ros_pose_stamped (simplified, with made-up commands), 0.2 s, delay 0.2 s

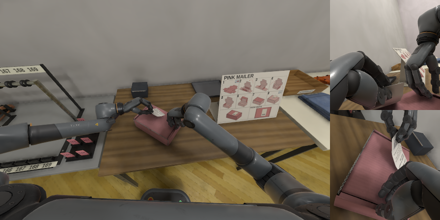R 451 -36 877, -13 -3 -99, 68 73 -11, 11, tips 17 33 124, 25 61 124, 6 60 124, -14 61 121. L 503 95 928, 0 -77 -63, -57 52 -64, 0, tips 17 -42 122, 24 -53 124, 6 -53 125, -13 -48 121. Base. Head 2 49. Camera 126 3 1382, 65 2 -76, 3 -100 0
right_pose: {position: {x: 0.4509, y: -0.0364, z: 0.8768}, orientation: {x: -0.368, y: -0.928, z: 0.039, w: 0.052}}
right_gripper: {position: 0.0110}
right_thumb: {thumb_x: 0.0168, thumb_y: 0.0330, thumb_z: 0.1237}
right_index: {index_x: 0.0247, index_y: 0.0605, index_z: 0.1243}
right_middle: {middle_x: 0.0056, middle_y: 0.0605, middle_z: 0.1244}
right_ring: {ring_x: -0.0138, ring_y: 0.0610, ring_z: 0.1206}
left_pose: {position: {x: 0.5031, y: 0.0949, z: 0.9283}, orientation: {x: 0.267, y: -0.863, z: 0.408, w: 0.127}}
left_gripper: {position: 0.0000}
left_thumb: {thumb_x: 0.0167, thumb_y: -0.0425, thumb_z: 0.1223}
left_index: {index_x: 0.0241, index_y: -0.0534, index_z: 0.1238}
left_middle: {middle_x: 0.0056, middle_y: -0.0528, middle_z: 0.1245}
left_ring: {ring_x: -0.0127, ring_y: -0.0481, ring_z: 0.1209}
base: {forward: 0.0000, left: 0.0000, turn_left: 0.000}
head: {pan: 0.032, tilt: 0.861}

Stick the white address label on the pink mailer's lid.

right_pose: {position: {x: 0.4501, y: -0.0382, z: 0.8687}, orientation: {x: -0.367, y: -0.927, z: 0.045, w: 0.060}}
right_gripper: {position: 0.0149}
right_thumb: {thumb_x: 0.0171, thumb_y: 0.0325, thumb_z: 0.1232}
right_index: {index_x: 0.0247, index_y: 0.0608, index_z: 0.1244}
right_middle: {middle_x: 0.0056, middle_y: 0.0688, middle_z: 0.1286}
right_ring: {ring_x: -0.0138, ring_y: 0.0611, ring_z: 0.1205}
left_pose: {position: {x: 0.5046, y: 0.0945, z: 0.9361}, orientation: {x: 0.268, y: -0.863, z: 0.408, w: 0.128}}
left_gripper: {position: 0.0005}
left_thumb: {thumb_x: 0.0218, thumb_y: -0.0714, thumb_z: 0.1067}
left_index: {index_x: 0.0231, index_y: -0.0368, index_z: 0.1155}
left_middle: {middle_x: 0.0056, middle_y: -0.0419, middle_z: 0.1183}
left_ring: {ring_x: -0.0130, ring_y: -0.0480, ring_z: 0.1209}
base: {forward: -0.0001, left: 0.0000, turn_left: 0.000}
